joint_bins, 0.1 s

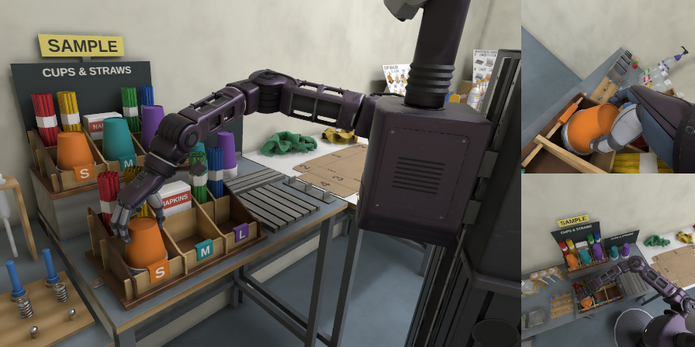R joints 99 5 -106 82 90 -41 17, 507 168 91, 1 0 -100, 45 89 0, 55, tips 13 3 105, 20 71 105, 5 71 106, -8 35 49, -18 35 44. Torso joints 569. Base. Camera 127 613 452, 29 -87 -39, -94 -33 5

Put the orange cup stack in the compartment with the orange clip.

128 128 128 128 128 128 128 128 128 128 128 129 128 128 128 128 128 128 128 128 128 128 128 128 128 128 128
